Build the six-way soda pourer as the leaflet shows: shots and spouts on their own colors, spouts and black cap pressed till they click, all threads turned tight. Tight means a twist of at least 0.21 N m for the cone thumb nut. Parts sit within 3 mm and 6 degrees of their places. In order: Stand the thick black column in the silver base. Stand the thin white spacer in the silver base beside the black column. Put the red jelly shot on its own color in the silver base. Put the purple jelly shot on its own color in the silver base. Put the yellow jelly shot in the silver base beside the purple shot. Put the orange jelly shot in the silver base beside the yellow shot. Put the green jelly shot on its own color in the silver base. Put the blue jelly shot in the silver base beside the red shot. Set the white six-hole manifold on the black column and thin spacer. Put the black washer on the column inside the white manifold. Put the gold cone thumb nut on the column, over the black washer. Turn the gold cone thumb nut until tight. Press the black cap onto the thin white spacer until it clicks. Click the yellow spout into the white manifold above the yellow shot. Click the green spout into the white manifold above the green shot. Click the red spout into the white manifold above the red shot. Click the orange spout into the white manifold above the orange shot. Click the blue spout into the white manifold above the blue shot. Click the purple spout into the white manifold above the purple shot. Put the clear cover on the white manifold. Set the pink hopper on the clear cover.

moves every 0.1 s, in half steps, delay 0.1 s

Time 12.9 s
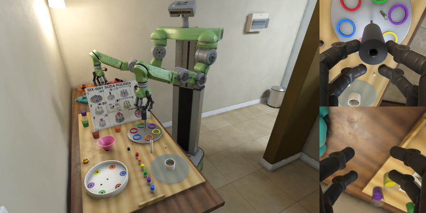C528 R373635603500600500585500447044t518469647i518530646m482530646r482470646e447595611 L476632488503600500579498562029t518522647i518478646m482486644r482514644e534591531

L502524502t500488496i500517495m500506498r500494498
L504548501t500491497i500513496m500499500r500501500
L504564501t500493498i500509497m500494502r500506502
L504568499t500495499i500507498m500493503r500507503
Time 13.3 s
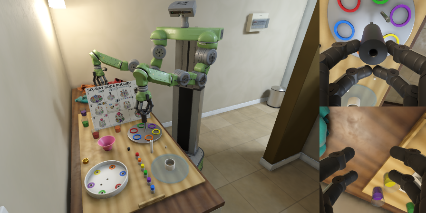C528 R373635603500600500585500447044t518469647i518530646m482530646r482470646e447595611 L476639488503600500579498562028t518522647i518478647m482492642r482508642e535595531

L504568499t500496499i500506499m500493503r500507503
L502566502i500505499m500494502r500505502
L502552502t500496499i500504499r500504501
L502534502i500504499m500497501r500503501
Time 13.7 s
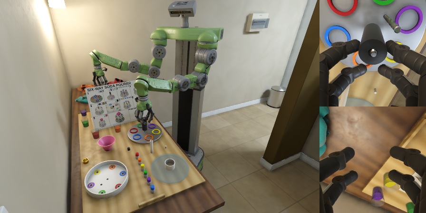C528 R373635603500600500585500447044t518469647i518530646m482530646r482470646e447595611 L476655488503600500579497562030t518522647i518477647m482483645r482517645e536606532

L504516501i500506498m500499500r500501500
Lt500495499i500507498m500501500r500499500
hold
hold
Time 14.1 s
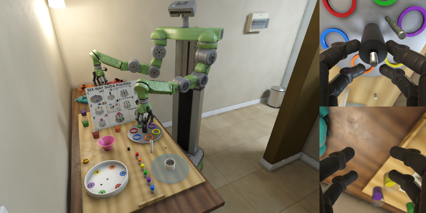C528 R373635603500600500585500447044t518469647i518530646m482530646r482470646e447595611 L476657488503600500579498562029t518522647i518477647m482483646r482517646e536608532

L502500502t500498499i500504499
Lt500500499i500501500m500499500r500501500
Lt500501500i500499500m500498500r500502500
Lt500502500i500498500m500497500r500503500
Lt500502500i500497500m500496500r500503500
Lt500503500i500497500m500496500r500504500
Lt500506500i500493500m500490501r500510501
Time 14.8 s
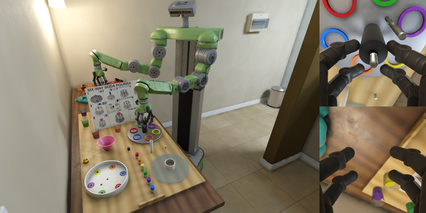C528 R373635603500600500585500447044t518469647i518530646m482530646r482470646e447595611 L476657488503600500579498562035t518525647i518474647m482480646r482520646e536608532

Li500495500
Lr500507501
Lm500497500r500504500
Lm500498500
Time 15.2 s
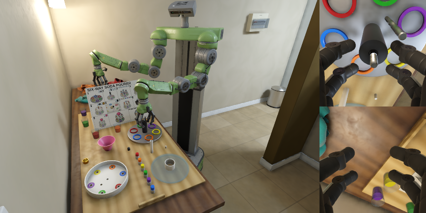C528 R373635603500600500585500447044t518469647i518530646m482530646r482470646e447595611 L476657488503600500579498562045t518531647i518469647m482472647r482528647e536608532

hold
L504482499
L504454499
L504432499500502500500
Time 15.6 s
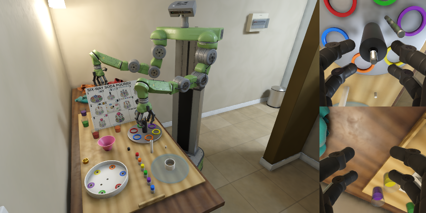C528 R373635603500600500585500447044t518469647i518530646m482530646r482470646e447595611 L476655488503600500579498562046t518531647i518469647m482470647r482530646e536607532

L503420495500508500500
L506432485500520500500
L507460470502536500500
L509488454502552500500t500494499i500506499m500505500r500495500
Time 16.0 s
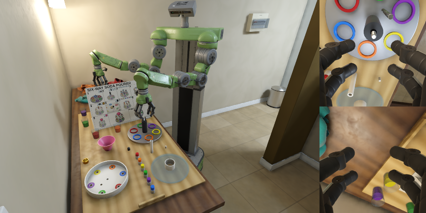C528 R373635603500600500585500447044t518469647i518530646m482530646r482470646e447595611 L476640486503600500585498553046t518531647i518469647m482470647r482530646e535598531

L511506442502566502500
L514516437500574502500t500494500i500505500m500505500
L512518437500578502500t500496500i500504500m500505500r500496500
L512516437500578502500t500496499i500506499m500506499r500494499
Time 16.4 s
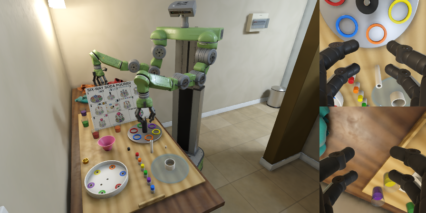C528 R373635602500600500585500447044t518469647i518530646m482530646r482470646e447595611 L478643471502600500600498498033t518524647i518475646m482475647r482525646e533599521

L512516437500578502500t500499500i500502500m500502500r500499500
L512518437500578502500t500496499i500505499m500505499r500496499
L512518437500578502500t500500501i500499501m500499501r500500501
L514518435498576502500
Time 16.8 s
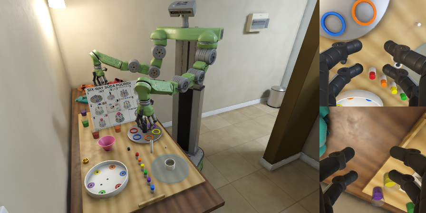C528 R373635603500600500585500447044t518469647i518530646m482530646r482470646e447595611 L480646459502600501586499449026t518521646i518479646m482480646r482522646e532600514

L512520437498576502500
L512522446498568502500t500501500m500499500
L510524458498552502500
L506520475498534502500
